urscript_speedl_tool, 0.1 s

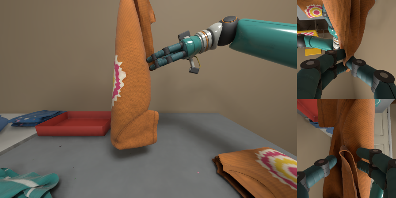R 13 -33 336, -93 38 0, 0 1 -100, 31, tips 0 -24 146, 12 24 146, -12 24 146. L -50 -231 314, 79 57 21, -11 -21 97, 0, tips 0 6 146, 12 -6 148, -12 -5 147. Base. Head 0 14. Camera 1094, 0 24 97, 100 0 0

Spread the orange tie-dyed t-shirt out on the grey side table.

speedl(in_tool([0.000, 0.000, 0.000, 0.00, 0.00, 0.00]), a=5) # right
rq_move(210) # right
set_thumb([0.000, 0.015, 0.000]) # right
set_index([0.000, -0.014, 0.000]) # right
set_middle([0.000, -0.014, 0.000]) # right
speedl(in_tool([0.000, 0.000, 0.000, 0.00, 0.00, 0.00]), a=5) # left
rq_move(255) # left
set_thumb([0.000, 0.000, 0.000]) # left
set_index([0.000, 0.000, 0.000]) # left
set_middle([0.000, 0.000, 0.000]) # left
set_base([0.000, 0.000, 0.00])
set_head([0.00, 0.00])
